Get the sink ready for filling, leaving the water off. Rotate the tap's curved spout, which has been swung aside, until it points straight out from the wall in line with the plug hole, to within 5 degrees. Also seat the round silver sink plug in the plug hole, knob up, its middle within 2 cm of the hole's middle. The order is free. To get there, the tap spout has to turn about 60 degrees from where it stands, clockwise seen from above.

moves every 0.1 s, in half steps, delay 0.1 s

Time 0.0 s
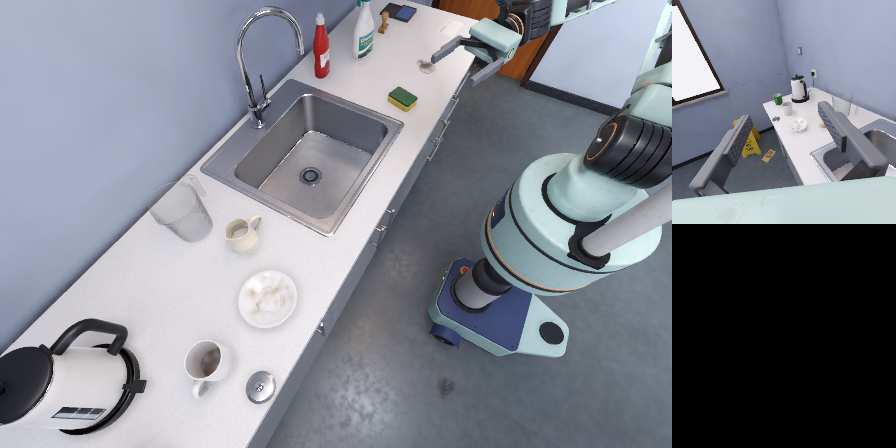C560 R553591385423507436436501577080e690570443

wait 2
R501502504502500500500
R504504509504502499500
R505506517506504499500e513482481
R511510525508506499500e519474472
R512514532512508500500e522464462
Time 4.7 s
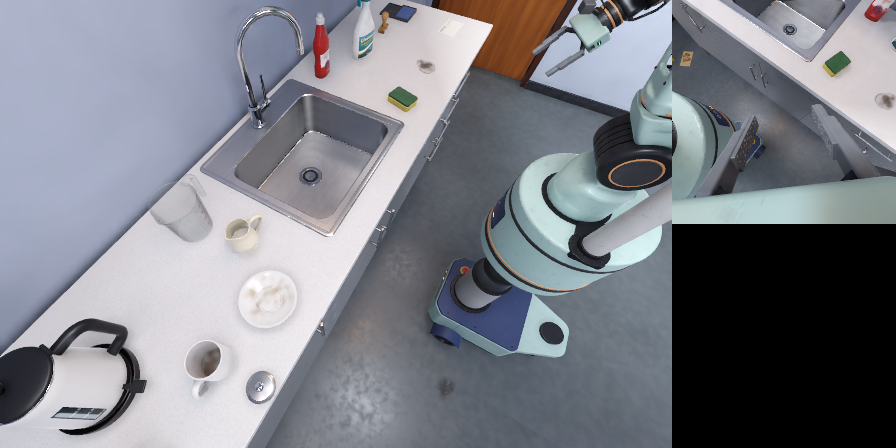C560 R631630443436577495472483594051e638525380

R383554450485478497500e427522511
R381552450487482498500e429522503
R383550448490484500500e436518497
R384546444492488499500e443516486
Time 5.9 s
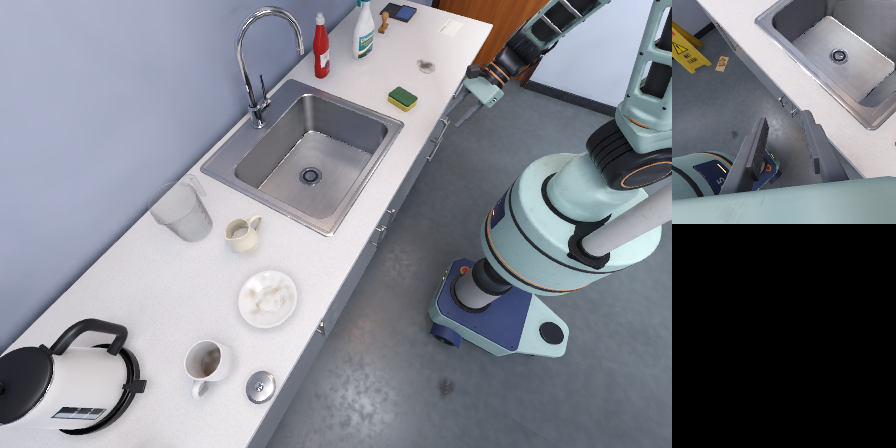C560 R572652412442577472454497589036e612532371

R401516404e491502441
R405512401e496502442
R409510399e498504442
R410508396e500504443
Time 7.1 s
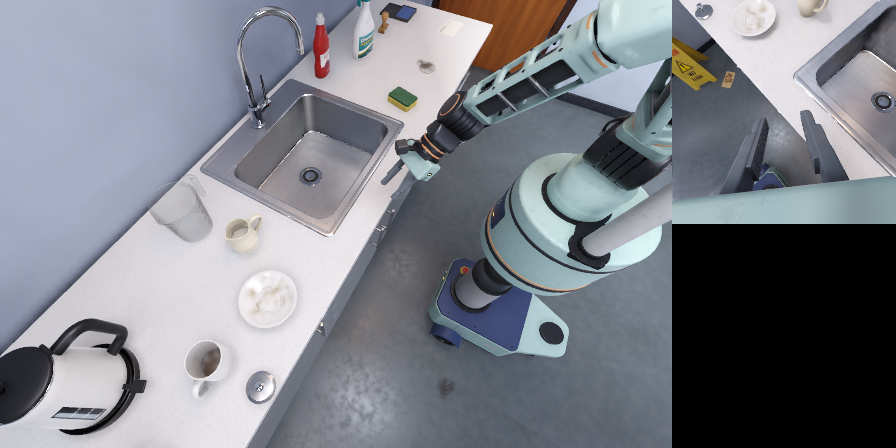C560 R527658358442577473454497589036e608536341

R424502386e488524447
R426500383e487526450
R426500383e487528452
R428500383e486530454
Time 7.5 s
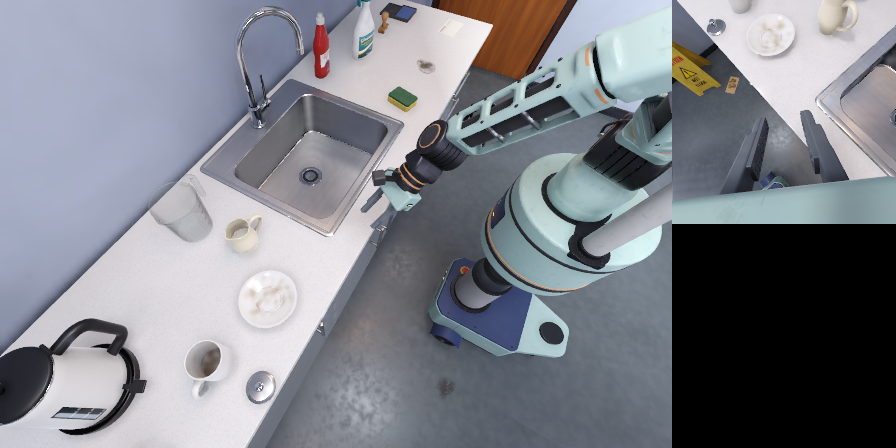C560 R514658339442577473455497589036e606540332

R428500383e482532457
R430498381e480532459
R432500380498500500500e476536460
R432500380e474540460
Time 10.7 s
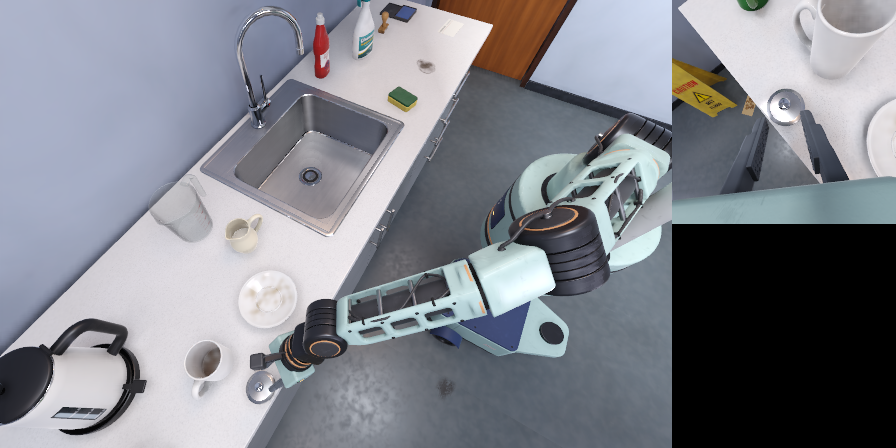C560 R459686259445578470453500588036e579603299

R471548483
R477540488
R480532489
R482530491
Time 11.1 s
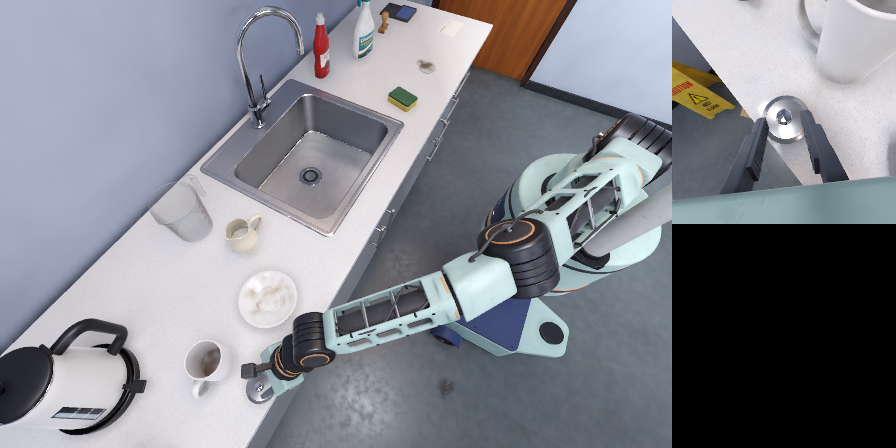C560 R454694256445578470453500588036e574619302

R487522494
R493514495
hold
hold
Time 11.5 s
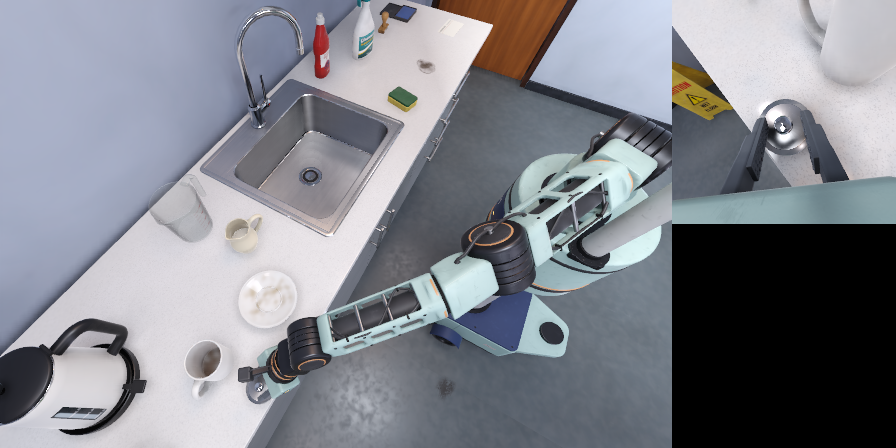C560 R452698255444578470453500588036e571628306

R502498500500500500464
hold
R502498500
hold
hold
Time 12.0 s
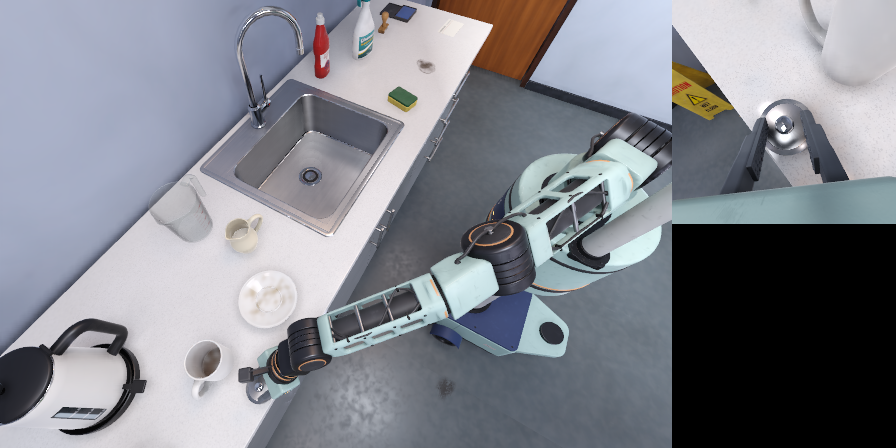C560 R452698255444578470453500588036e571628306

hold
hold
hold
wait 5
R500496500
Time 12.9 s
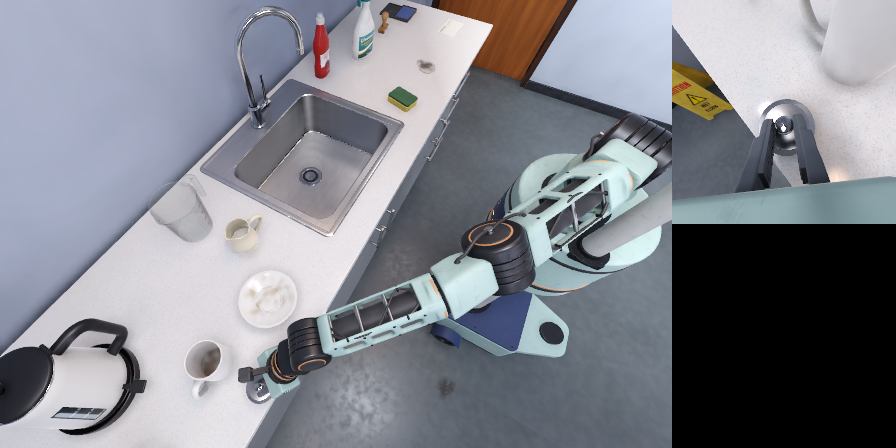C560 R452698255444578470453500588019e571628306

hold
hold
hold
hold
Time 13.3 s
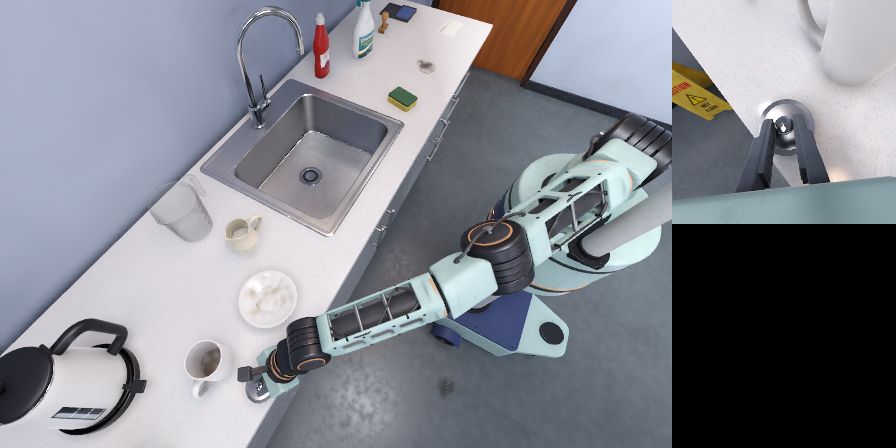C560 R452698255444578470453500588019e571628307

R500474502
R503448504
R504414520500502500500
R507406548500506498500
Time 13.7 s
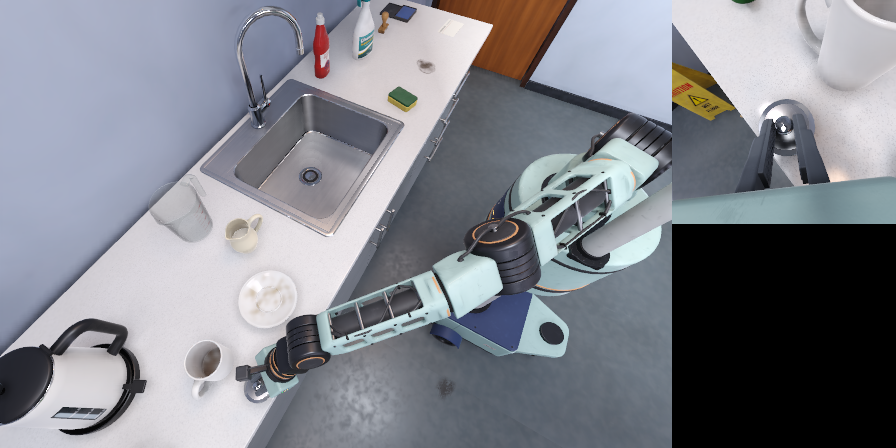C560 R452693255444577470452500588019e571625306

R507424584500512498500e527388483
R512452614500516498500
R514482634502520498500
R511496640502520498500
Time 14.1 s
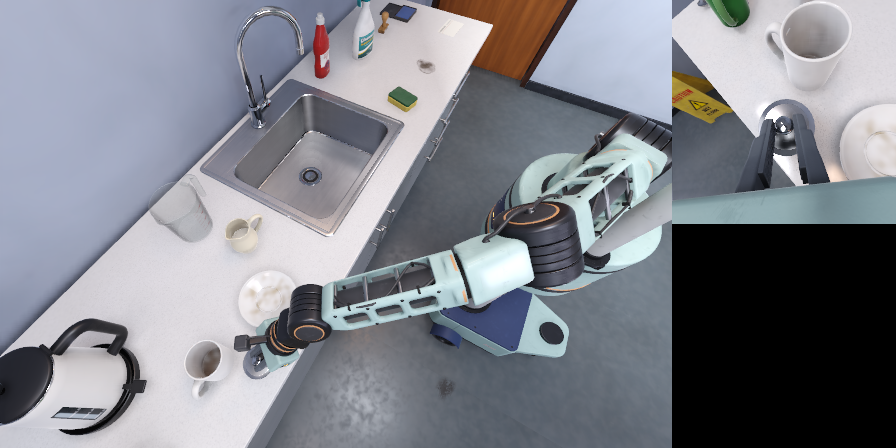C560 R453681269443578473458501591019e575606303

R513502642502520498500
R513502640500520498500
R513502640502520498500
R513502640502520498500e493454540
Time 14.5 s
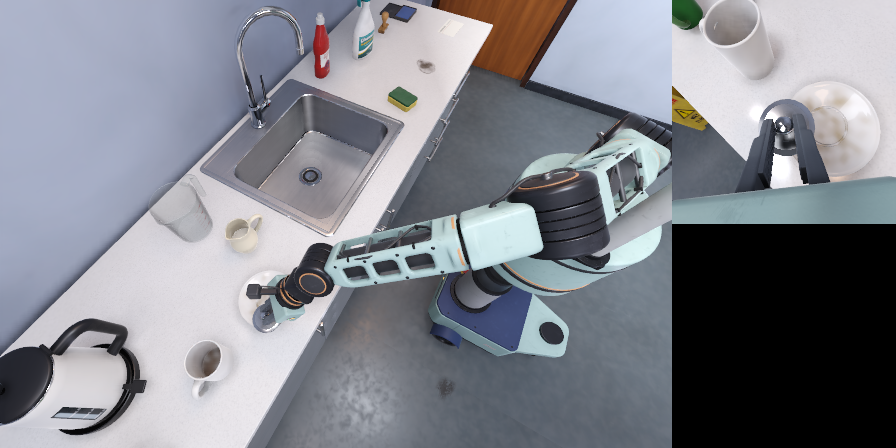C560 R455681293441578480470501595019e576593308

R513502640502520498500e491460542
R513502640500520498500e488462547
R513502640500520498500
R513502640500520498500
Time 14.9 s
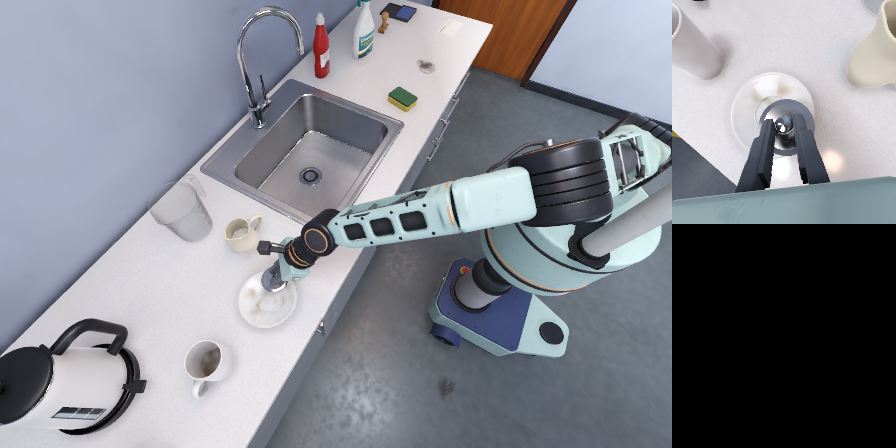C560 R458682317440579488481501598019e574585315

R515504638502520498500
R515502640502520498500
R515502640500520498500e485482553
R515502640500520498500
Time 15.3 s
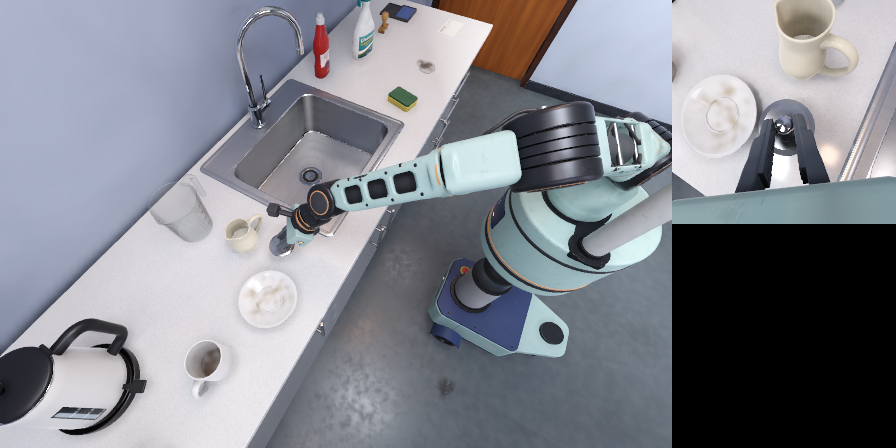C560 R460682341440580495493500600019e572580325

R513502638500520498500
R515502640502520498500
R515502640502520498500
R515504640502520498500e483502554
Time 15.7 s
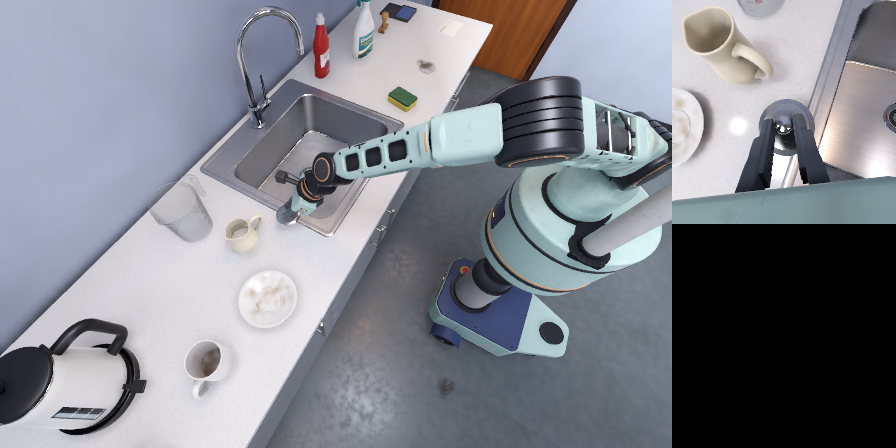C560 R462683365441581502505501600019e569578335

R515502640500520498500e483506554
R515502640500518498500e483510554
R515502640500518498500e482512556
R515502638500518500500e482514556
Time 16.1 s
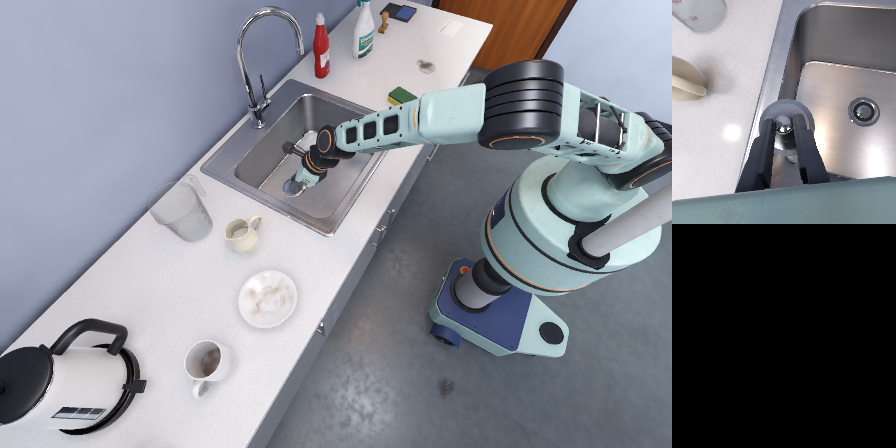C560 R464683386442581508515500599019e566579344

R514502636502520500500
R515502627502518500500
R513502603502516498500
R508500576500512500500
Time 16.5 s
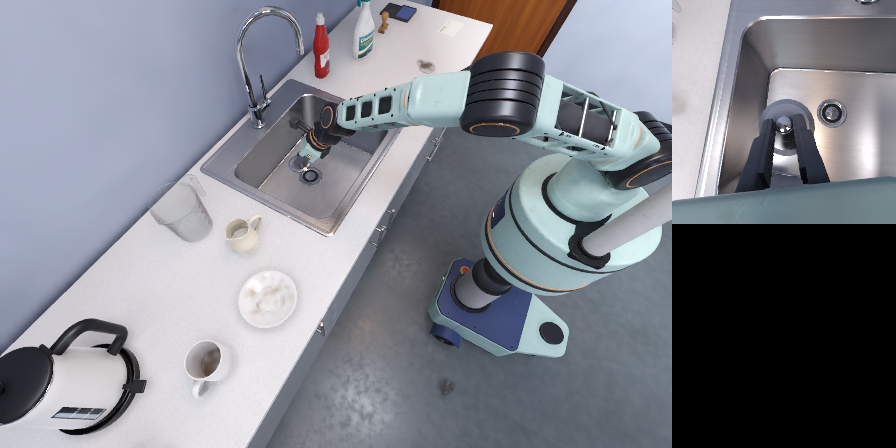C560 R467684411444582515526500596019e563581353

R506498544
R504496520
hold
R500500502
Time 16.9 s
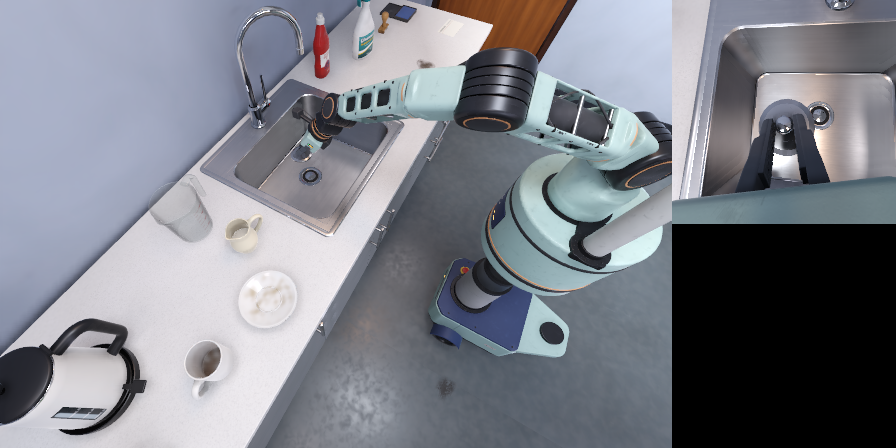C560 R468684419445582518530500595019e562583358

R500500502
hold
hold
hold
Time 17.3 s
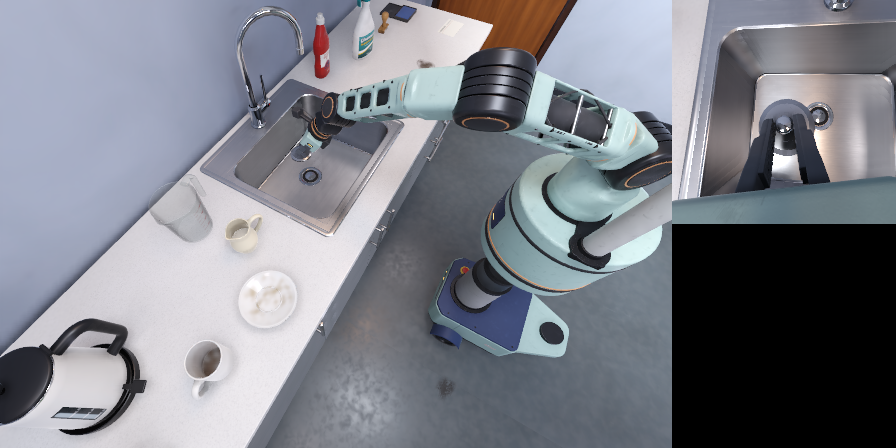C560 R468684420445582518531500595019e562583358

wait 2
R503498495
hold
R501498496
hold
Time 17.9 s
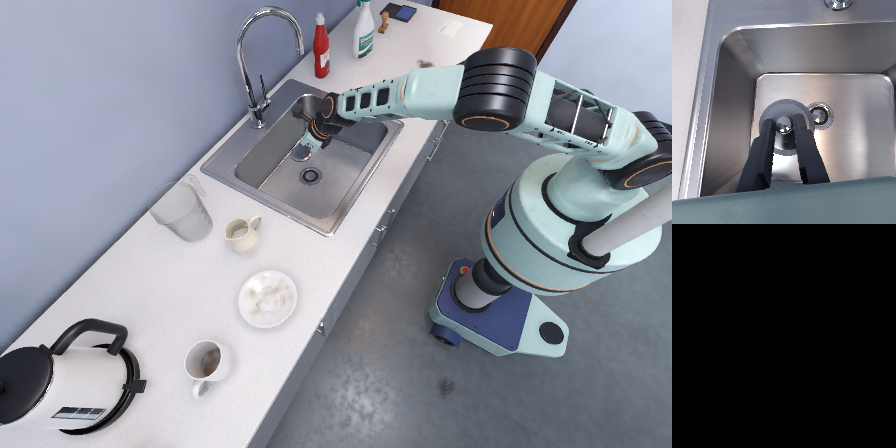C560 R468684419445582518531500595019e562583358

hold
hold
R502522514
R503546530
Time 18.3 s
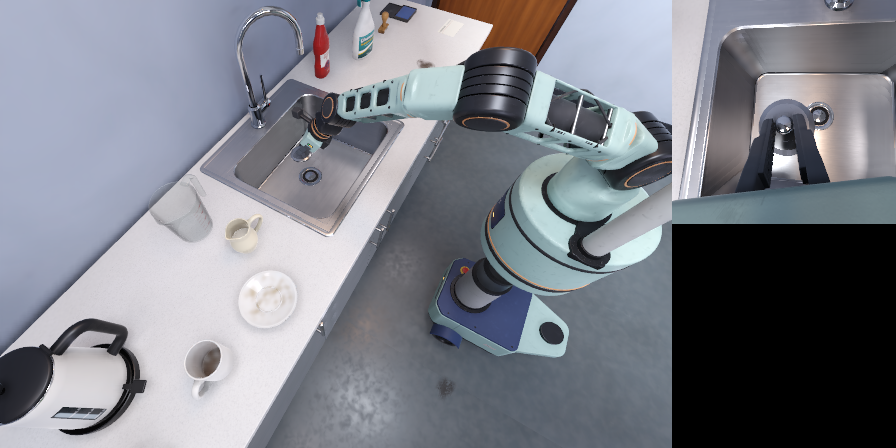C560 R468684419445582518530500595019e562583358

R507580552e478554547
R507600564e475570562
R508614570e474584570
R507618572500500500500e479588575
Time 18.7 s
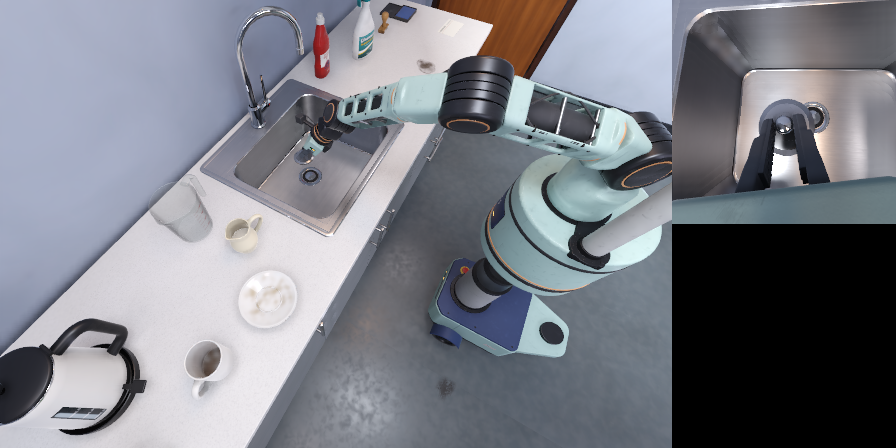C560 R469698427445582518530500595019e559590365

R506622568e482598570
R506624558e487602565
R505628542e492606554
R503624528e496606543
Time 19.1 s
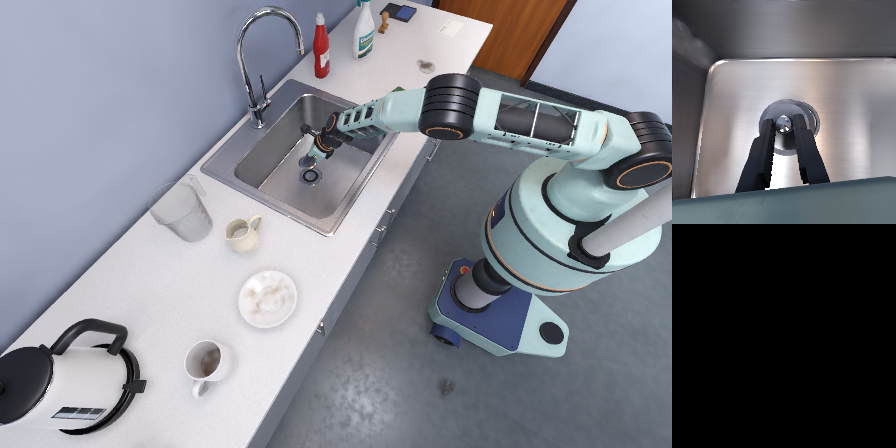C560 R470719439446582517530500595019e555607377

R502604512e497592529
R501580504
R500554500
R502540500
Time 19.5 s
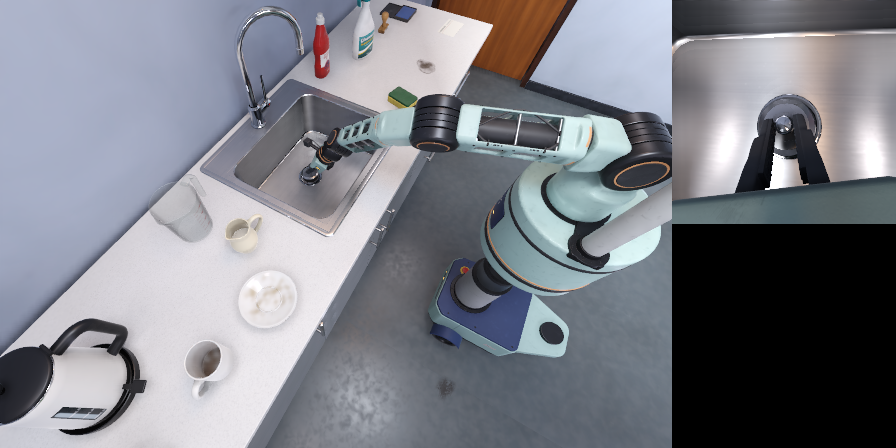C560 R470737441445582518530500595019e555623383

R500524500
hold
hold
hold
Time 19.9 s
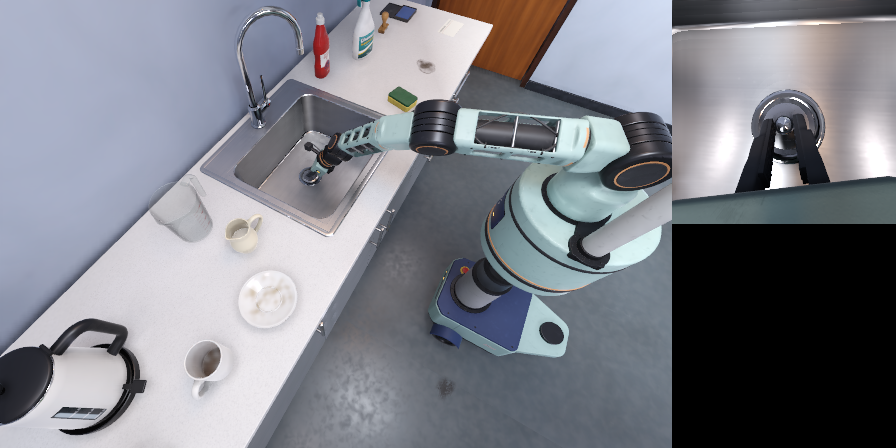C560 R470741441445582518530500595019e555627384

R500504500500500500514
hold
hold
hold
hold
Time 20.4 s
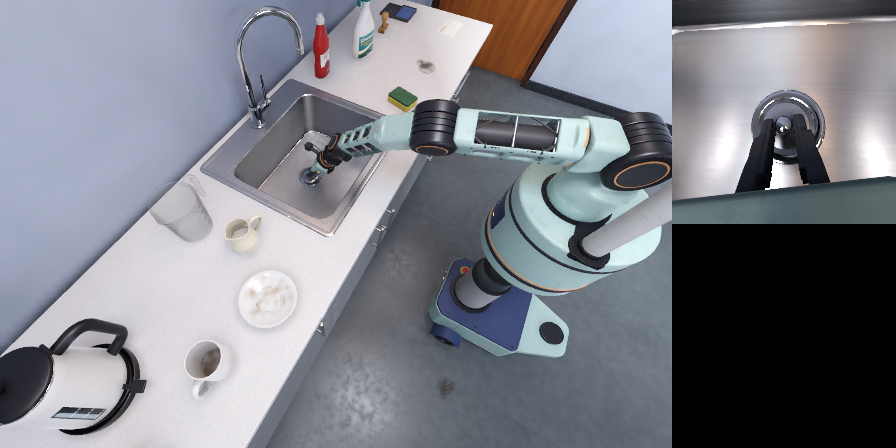C560 R470741441445581518530500595019e555627384

hold
hold
hold
hold
hold
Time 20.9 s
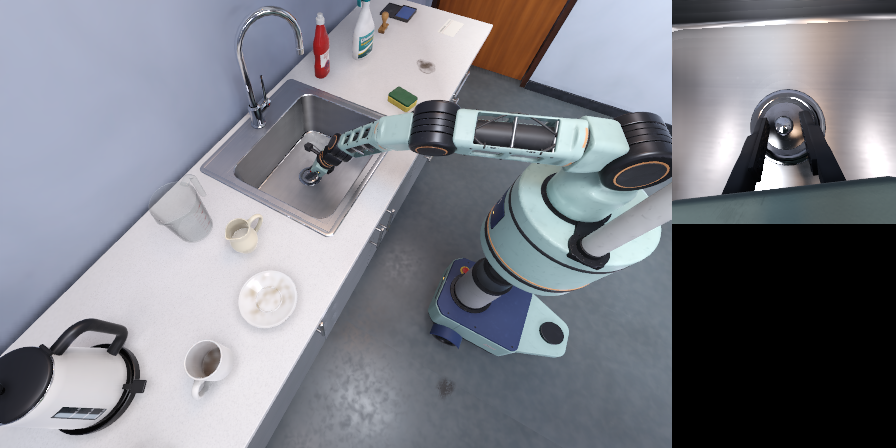C560 R470741441445582518530500595033e555628385

R500498500
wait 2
R506472499
R512442498
R518402501e498406480
R524382510500500500527e504392479
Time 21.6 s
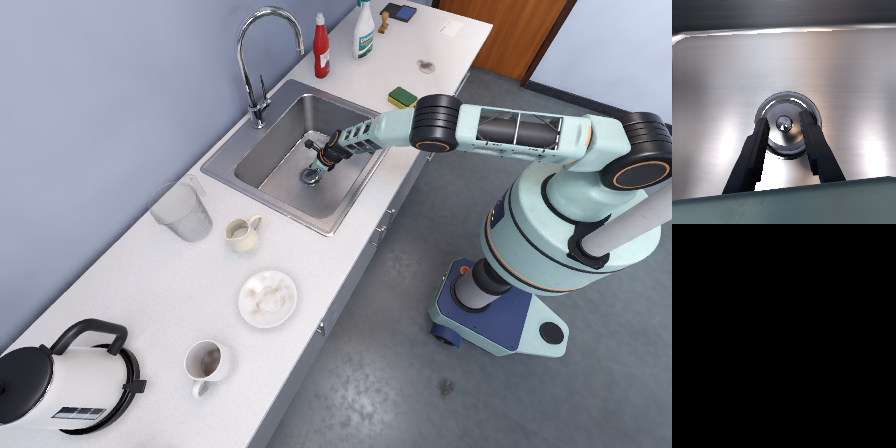C560 R471738441445581518530500595033e555624384

R529372527500500502500e510390488
R532370543501500504500e516396499
R533372557501502506500
R534374565503502508500
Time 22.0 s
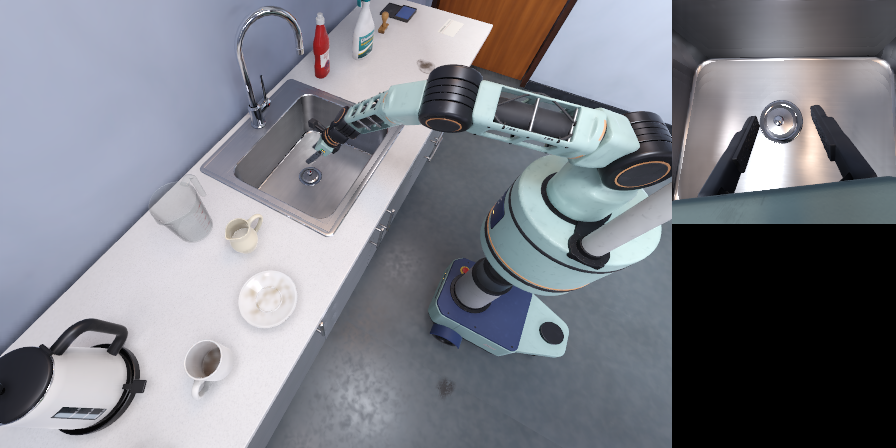C560 R476714446443580518531500595060e556605381

R533376569503502508500
R531378570e531422523
R531376568501500506500e532428521
R530378566501500508500e534432520
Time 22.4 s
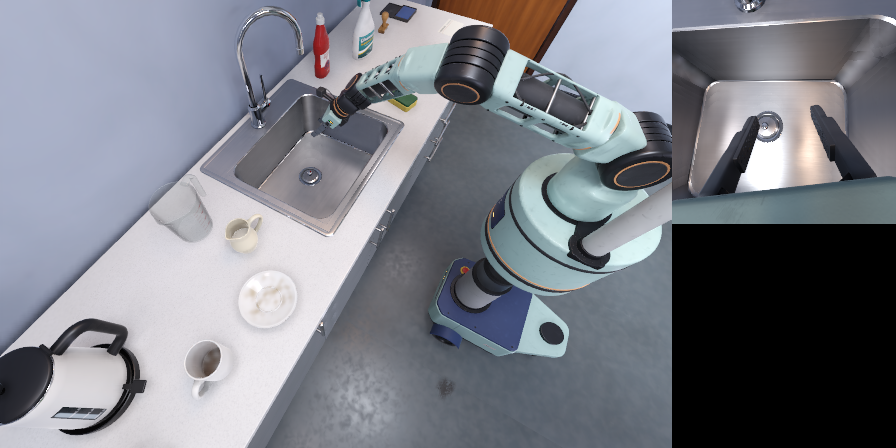C560 R481693458440578520531500595060e561590385

R531378570501502508500e536434522
R531378570501502508500e536438522
R529376572503502508500e534444522
R523378573503502508500e533454525
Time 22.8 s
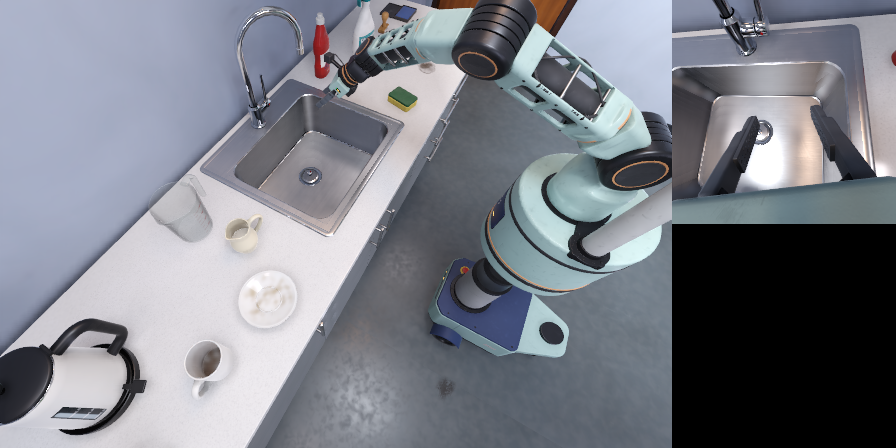C560 R486672469437575521532500595060e567579388

R503380575503502508500e525472528
R479388575e512498532
R439410568501500506500e495534540
R411436559501500504500e480568548
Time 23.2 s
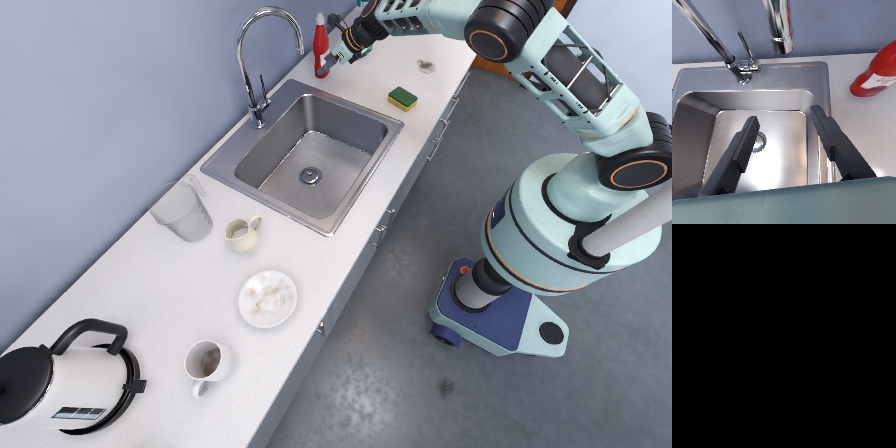C560 R486652482434572523533500594060e572573393

R404462542
R412478532
R431488523
R446494518
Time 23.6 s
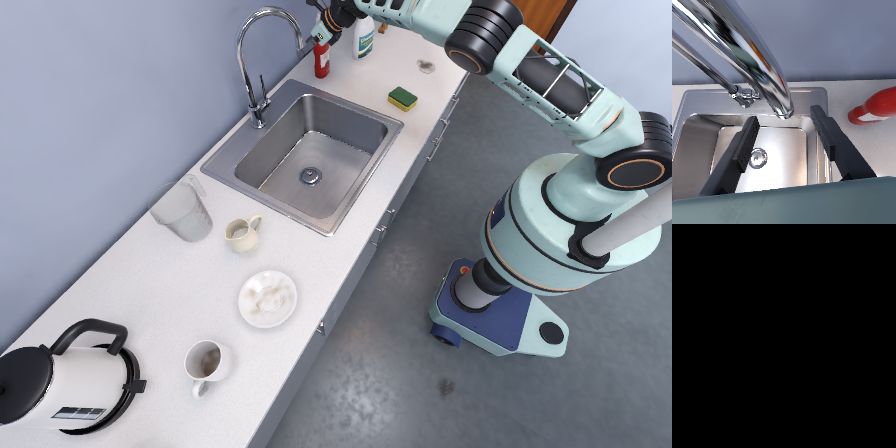C560 R472646489434571523533500594060e568585401

R465500510
hold
hold
R500498500500500502460
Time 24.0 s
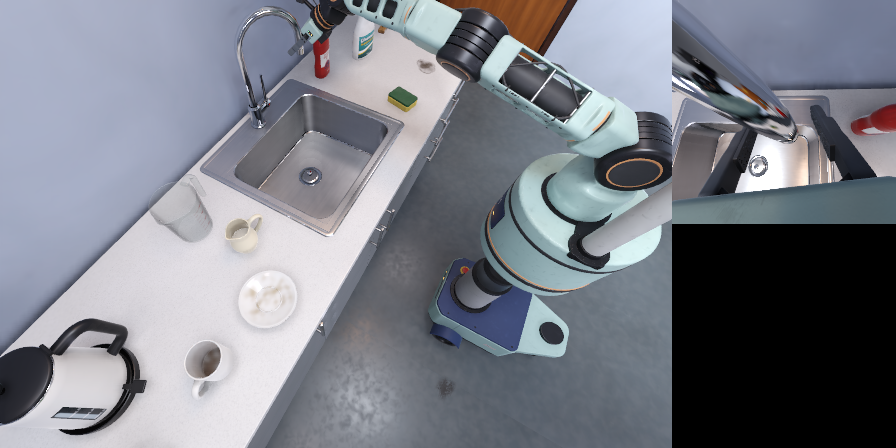C560 R465645491434571523533500594060e568594407

R500498500500500500460
R500498500500500500460
hold
R500500500500500500460
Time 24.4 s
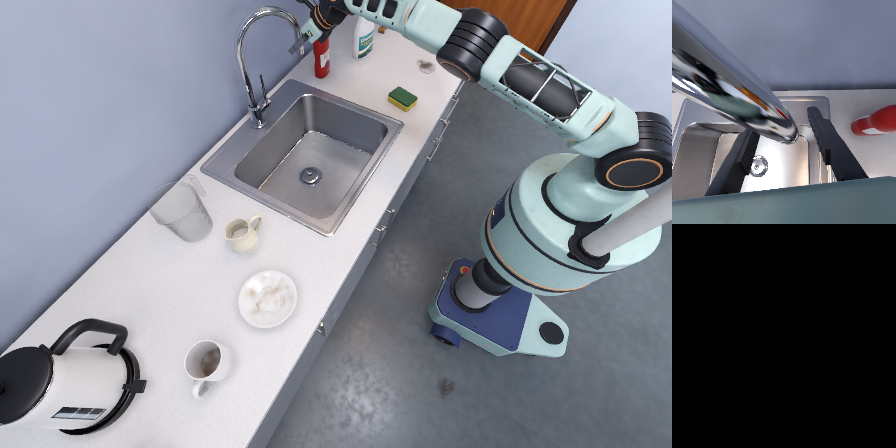C560 R465645491433571523533500594052e568594407

R500500500500500500471
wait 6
R500500498
hold
hold
R506500487500504500500
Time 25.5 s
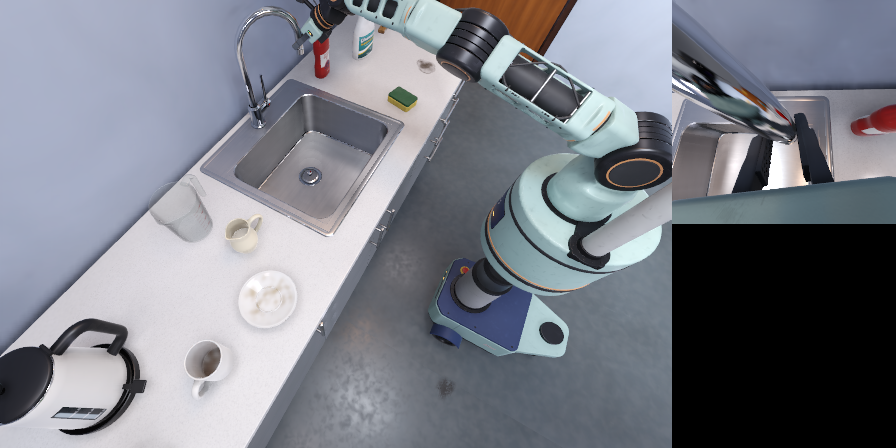C560 R465645492433571523533500594022e568594407

R513500471500508500500
R524500451500514500500
R528502432500516500500
R527502414500518500500e492436388
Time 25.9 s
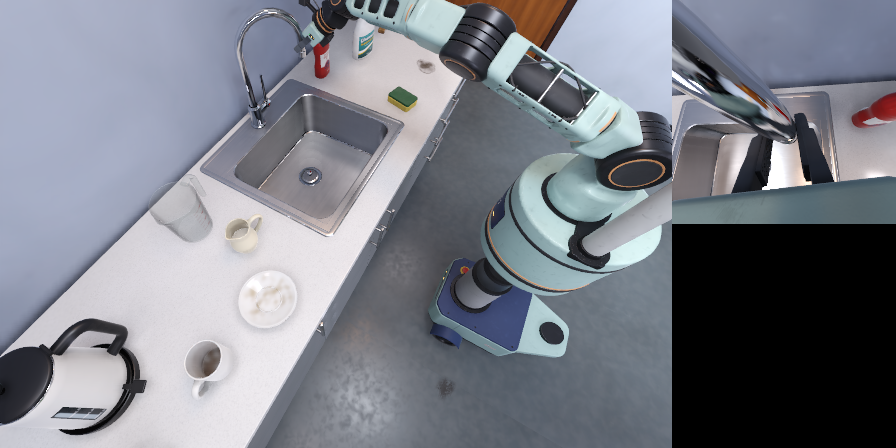C560 R468645487435571528539500592022e567589401

R521502403500522500500
R515502394500524498500
R505502391500526498500
R495502391500524498500
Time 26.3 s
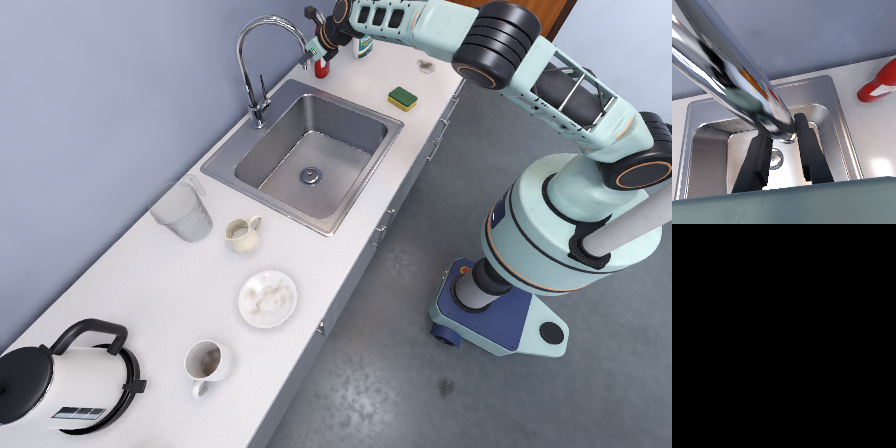C560 R472645472439570537552500585023e566578381

R485502393500524500500
R476502399500522500500
R470502410500520500500
R469502428500514500500
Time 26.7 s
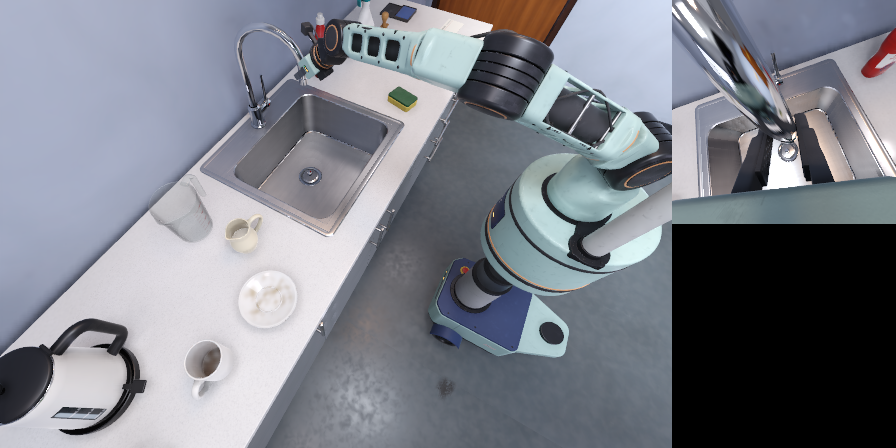C560 R470645455446570546565500576022e564578361

R472502448500510500500
R480502469500506500500
hold
R493502493
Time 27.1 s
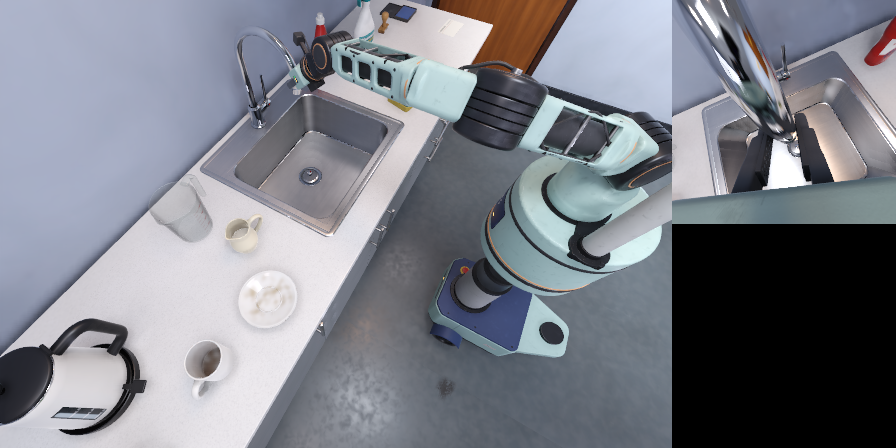C560 R467645447450570550571500571022e562584350

hold
hold
R495502497500496500537
hold
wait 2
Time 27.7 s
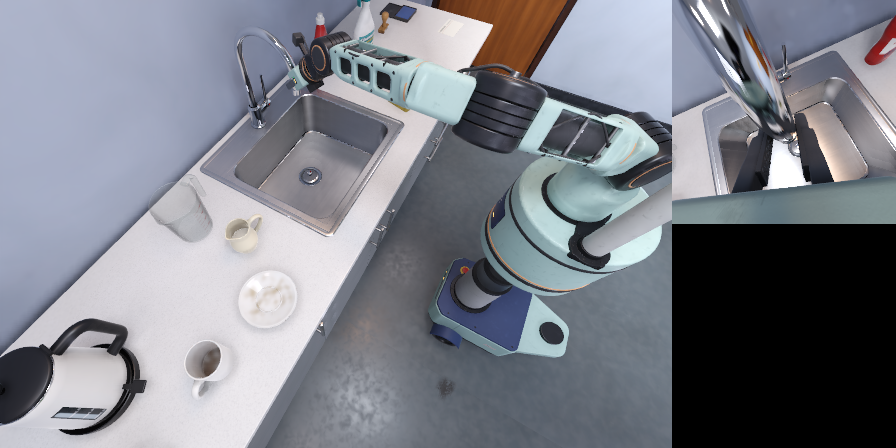C560 R466645446450570550571500570022e562585350

R498502498
hold
hold
hold
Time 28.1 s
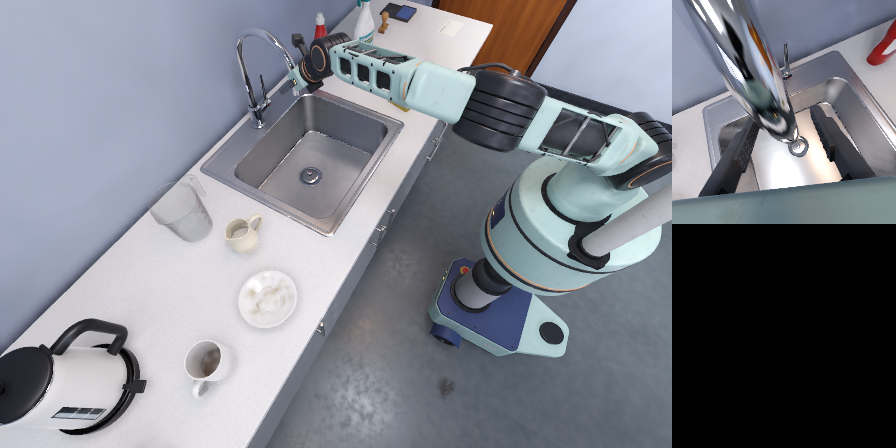C560 R466645446449570550570500571059e562585350

R507494493
R521484482
R538468463e524464453
R555454445
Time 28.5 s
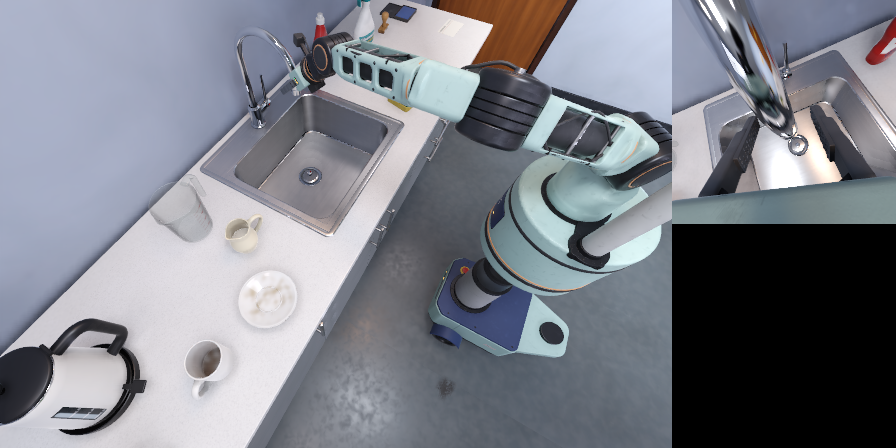C560 R468644444449570550570500571059e563583349

R567444433
R576440427
R576440427
R575442430
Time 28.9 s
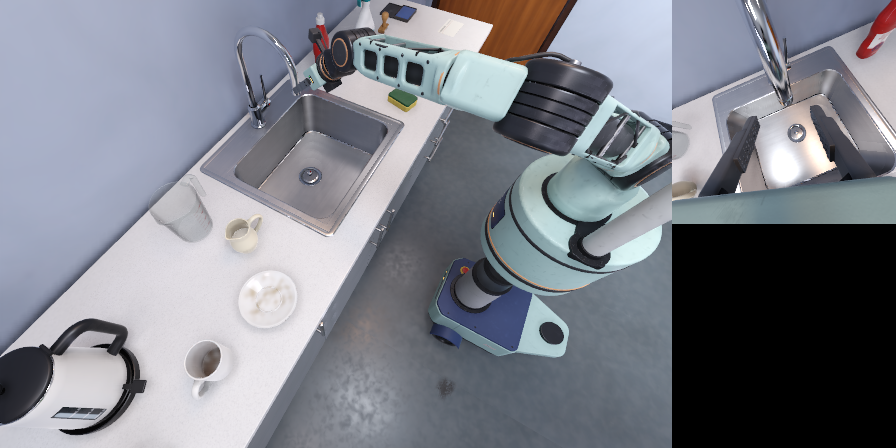C560 R479635433449570549570500572059e571573337

R564452438
R549462455
R531476470
R516486485
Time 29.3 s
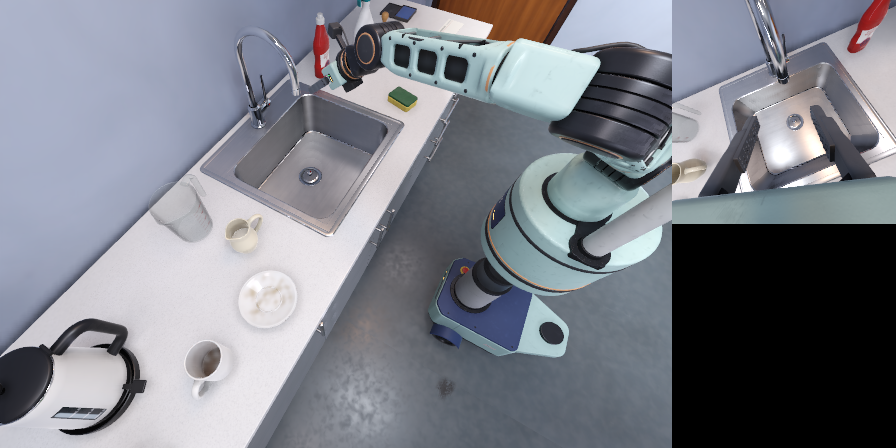C560 R489627423449570549570500572059e582563327

hold
hold
hold
hold
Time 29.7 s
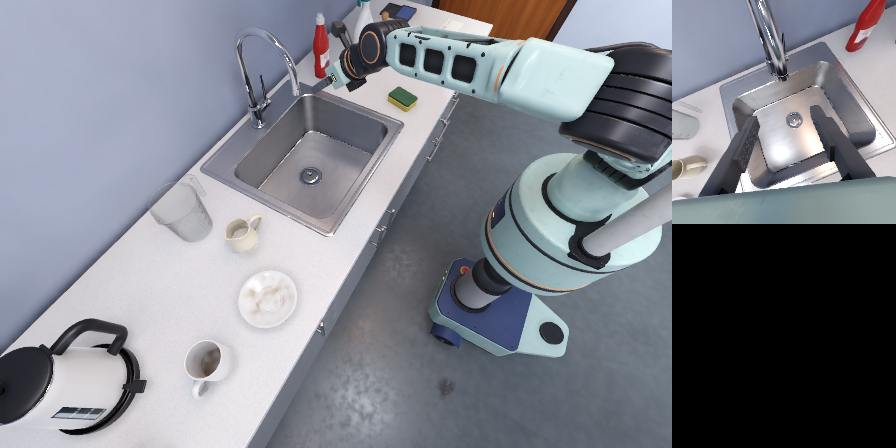C560 R490626422449570550570500572059e584562325

hold
hold
hold
hold
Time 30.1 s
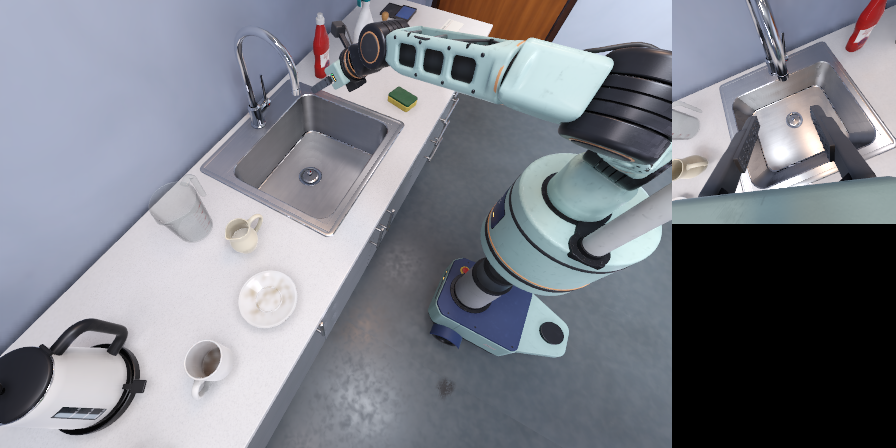C560 R490626422449570550570500572059e584562325

hold
